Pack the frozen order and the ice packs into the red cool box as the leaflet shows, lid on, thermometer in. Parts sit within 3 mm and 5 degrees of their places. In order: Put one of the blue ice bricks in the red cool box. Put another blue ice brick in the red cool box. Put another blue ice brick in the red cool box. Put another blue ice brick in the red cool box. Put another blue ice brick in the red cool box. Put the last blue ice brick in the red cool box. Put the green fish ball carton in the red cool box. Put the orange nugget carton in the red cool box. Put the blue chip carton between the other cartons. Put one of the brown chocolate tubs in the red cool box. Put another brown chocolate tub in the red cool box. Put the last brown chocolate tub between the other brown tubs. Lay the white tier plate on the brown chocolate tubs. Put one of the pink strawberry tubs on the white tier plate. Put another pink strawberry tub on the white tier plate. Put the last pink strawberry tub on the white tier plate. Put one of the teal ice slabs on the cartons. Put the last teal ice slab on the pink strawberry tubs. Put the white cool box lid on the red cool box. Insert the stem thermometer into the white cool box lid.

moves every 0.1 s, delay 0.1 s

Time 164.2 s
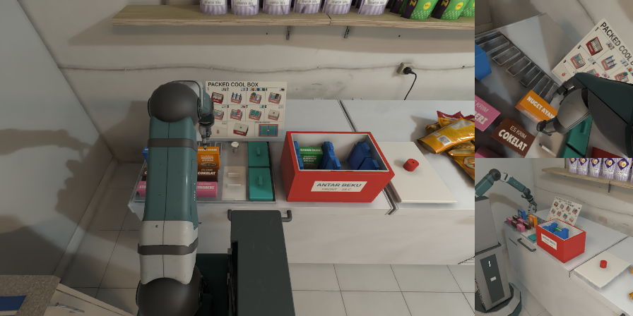C548 R466674428499596474502526596042t516508624i515586626m506544574e470566341 E410548

hold
hold
hold
R499505499
R499511499
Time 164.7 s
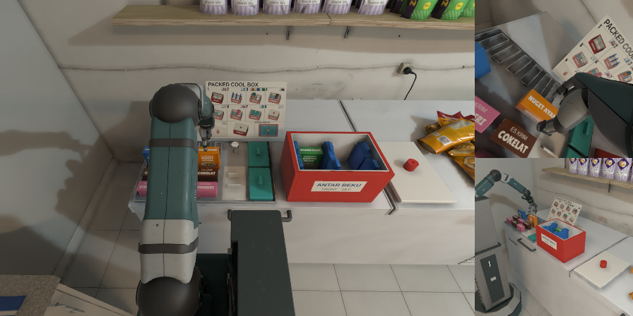C548 R466677429498597474502526597042t516508624i515586626m506544574e470568342 E410548

R500515500
R500516501
R500516500
R500515500
R500515499
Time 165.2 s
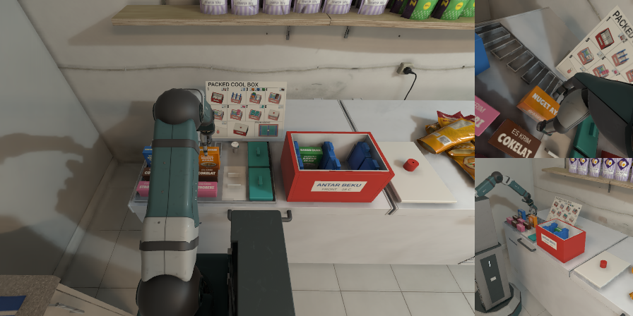C548 R466685429498597474502526597042t516508624i515586626m506544574e470571344 E410548

R500513500
R500507500
hold
hold
hold
hold
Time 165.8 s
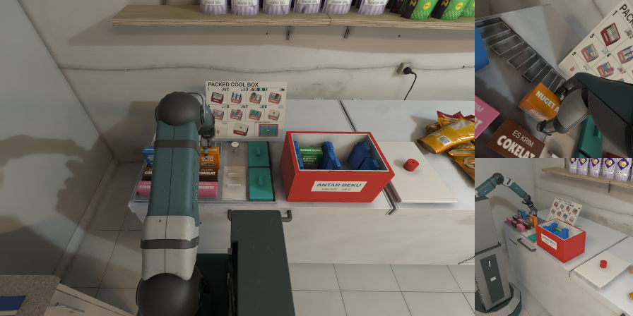C548 R466689428498597474502526597042t516508624i515586626m506544574e470574346 E410548

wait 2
Rt500513500i500490500
hold
Rt500512500i500490500
hold
Rt500504499i501492499m500500499
Rt501515497i502482496m500500497
Rt502526493i503472492
Rm500500497
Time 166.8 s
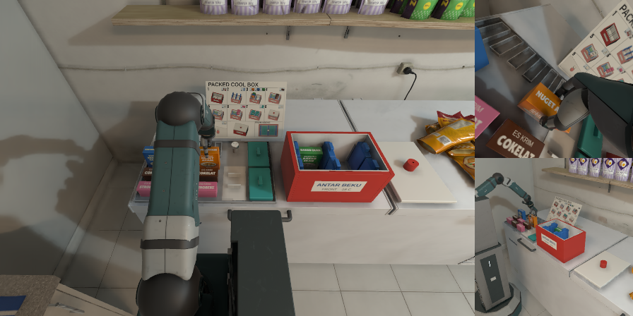C548 R466689428498597474502526597026t515519624i516575626m506544573e470574346 E410548

R500496499t502529492i503471491m500500497
R500489499m500500497
R500479500m500500497
R500470500m500500497
R500461498
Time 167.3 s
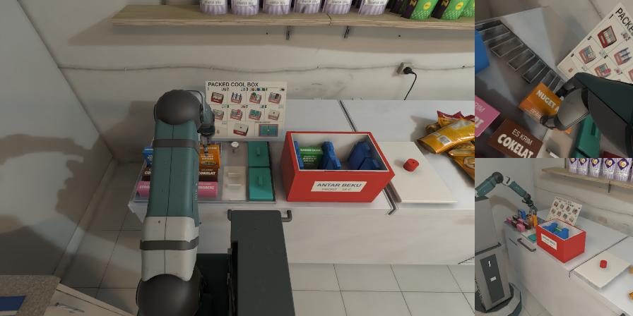C548 R466685428498597474502526597024t515520624i514574625m506544568e470572344 E410548

R500454495m500500497
R500452488
R499455478
R498459470500499500500m500501498
R498462465
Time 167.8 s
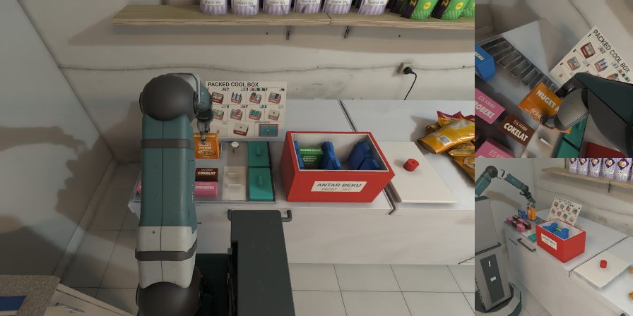C548 R466662423498597475502525597024t515520624i514574625m506544565e470557333 E410548

R498464463
R498464463
R498465464499499500500
R499468466
R499473472
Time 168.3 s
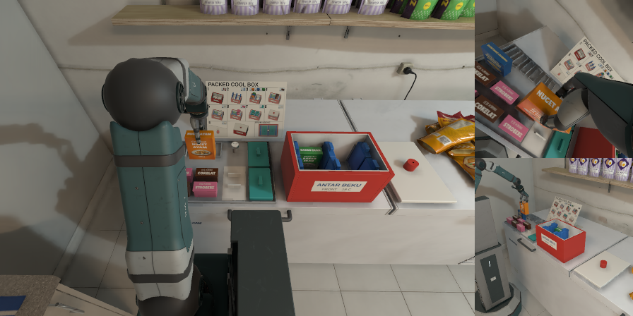C548 R465643404499597475501525597024t516520624i514574625m506545563e470541312 E410548

R499480480
R499489489t500528492
R499495496
hold
hold
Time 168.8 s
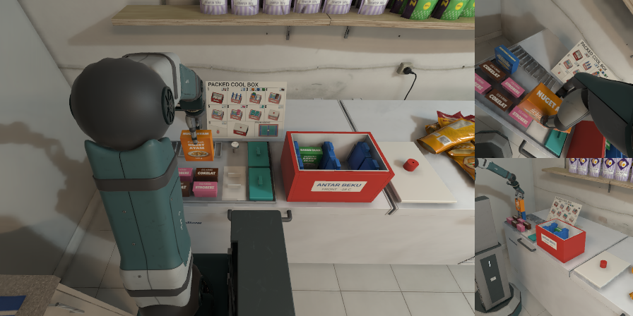C548 R465634395499597475501525597024t514520624i514574625m506545563e470537301 E410548

hold
B498500500
B492500500
B483500500
B474500500
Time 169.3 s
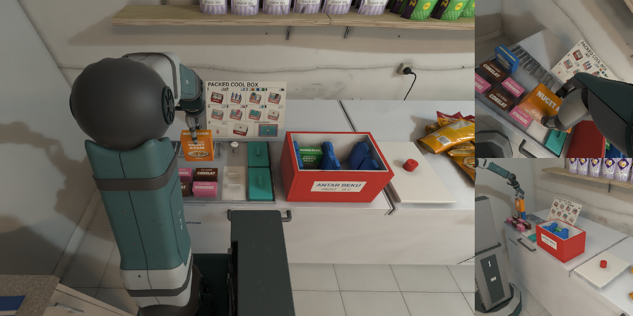C548 R465634395499597474501526597024t514520624i514574625m506545563e471537301 E410548

B465500499
B457500499
B450500499
B444500499
B438500499
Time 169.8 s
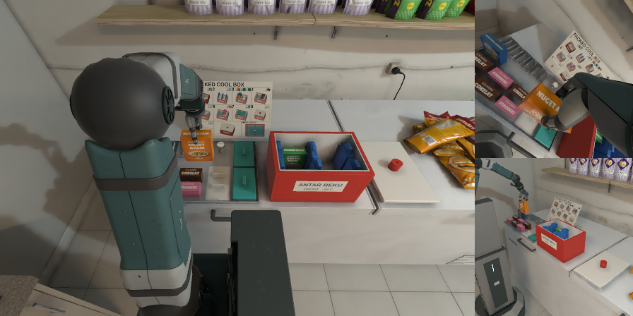C548 R465634395499597474501526597024t514520624i514574625m506545563e470537301 E410548

B434500499
B432500499
B430500499
B429500499
B431500499
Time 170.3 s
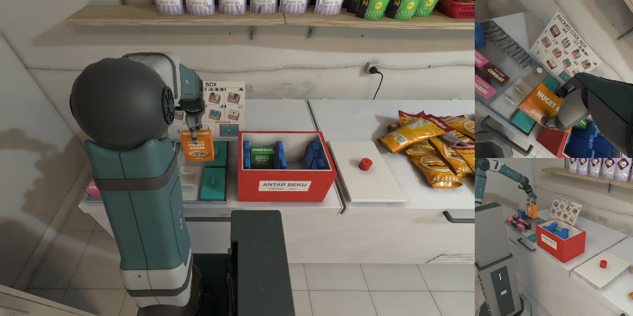C548 R465634395499597474501526597024t514520624i514574625m506545563e470537301 E410548

B433500499
B436500499
B441500499
B447500499
Rt503528492 B453500499
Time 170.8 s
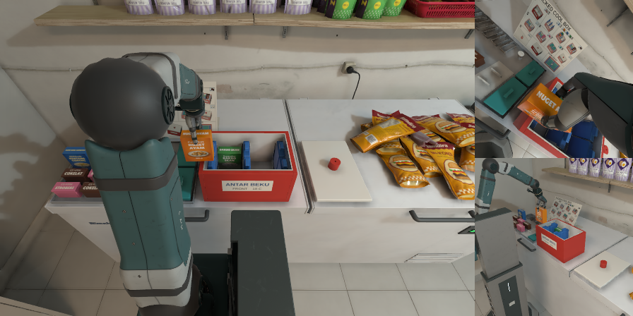C548 R464634395499597474500526597024t513520624i514574625m506545563e469537301 E410548

B461500499
B469500499
B477500500
B486500500
hold
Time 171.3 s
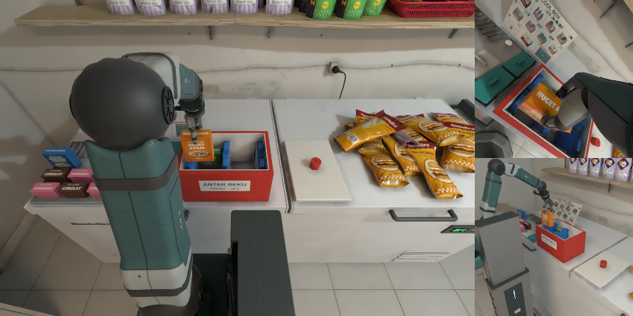C548 R464634395499597474500526597024t514520624i514574625m506545563e469537301 E410548

hold
hold
hold
R502499500
hold
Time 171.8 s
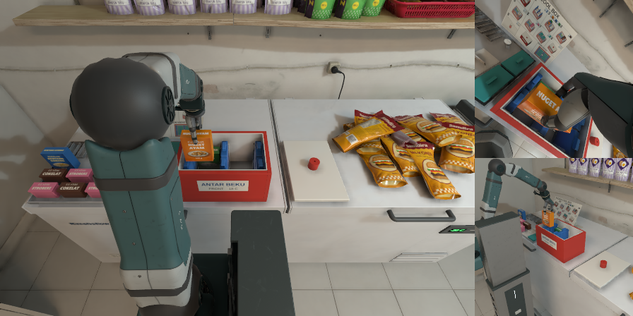C548 R464634395499597474500526597024t514520624i514574625m506545563e470537301 E410548

hold
R502503500
R505508500501500500500
R505513500
R504514500500500500500
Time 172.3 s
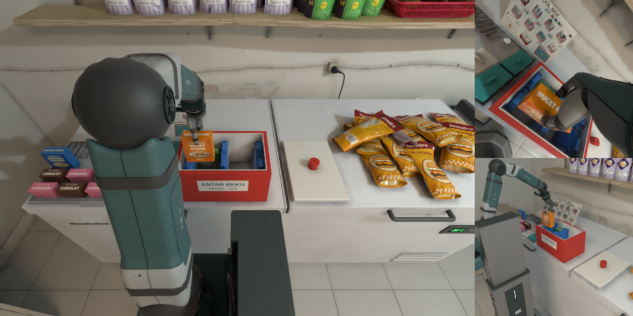C548 R465636395499597475501525597024t514520624i514574625m506545563e470537301 E410548

R502513501
R501510501
R500506500
hold
R500499500500500500500
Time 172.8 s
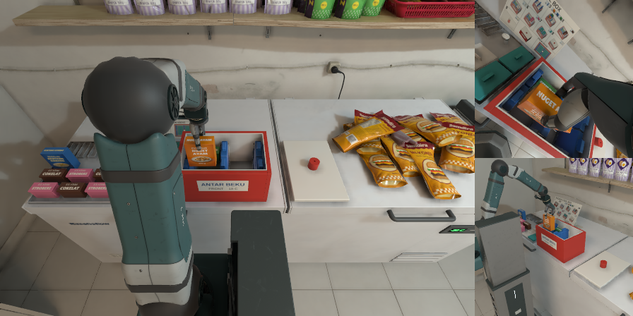C548 R466642395499597475501525597024t514520624i514574625m506545563e470538305 E410548

hold
hold
hold
R501507500499500500500
R502516501498501500500
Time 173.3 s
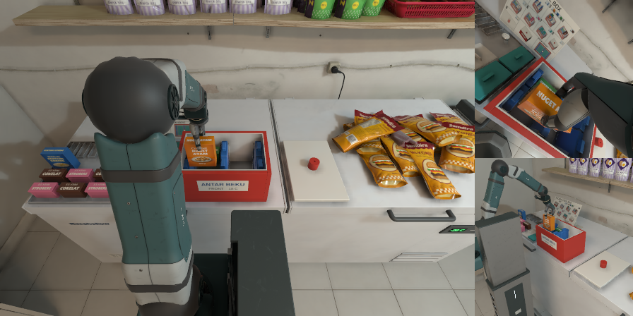C548 R466642395499597475501525597024t514520624i514574625m506545563e470538305 E410548

R502525502498501500500
R501531502498501500500
R500538501498501500500
R500541500
R500539499499500500500
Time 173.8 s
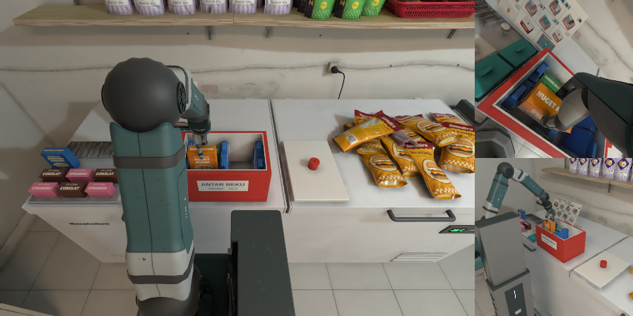C548 R467657396499596471502529596024t514520624i514574625m506545563e470543315 E410548

R500534498499500500500
R500529496
R500525495
R501520496
R501516498
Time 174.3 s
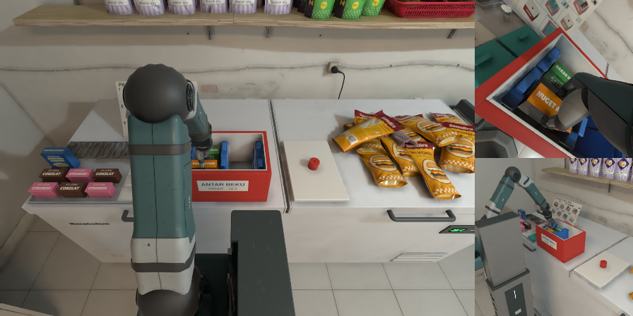C548 R467675394499595470502530595024t514520624i514574625m506545563e470550325 E410548

R500514499
R500513500
R501511500
R502509500
hold
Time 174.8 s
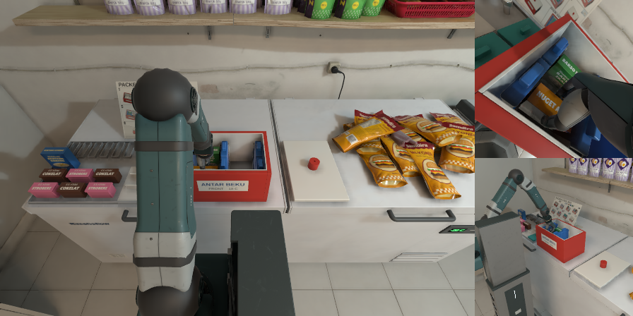C548 R467684394499595470502530595024t514520624i514574625m506545563e471554330 E410548

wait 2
R500501500t503522495i504478495
Rt501507499i501492499
Rt500499500i500501500
Rt499497500i499503500
Rt500496500i500505500
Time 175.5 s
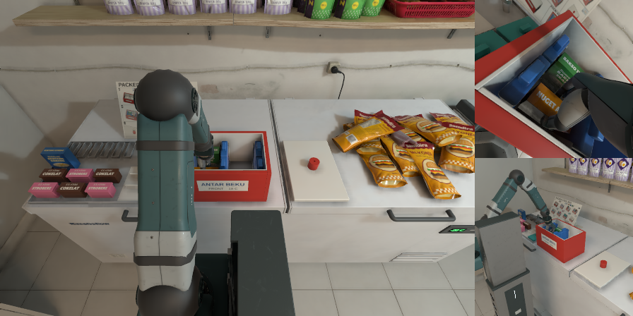C548 R467685394499595470502530595027t514518624i514575625m506545563e471555331 E410548

Rt501494500i501506500m500499505
Ri501504500m500498507
Ri501501500m500498508
R500499500t501499500m500500506
R500492500m500501504
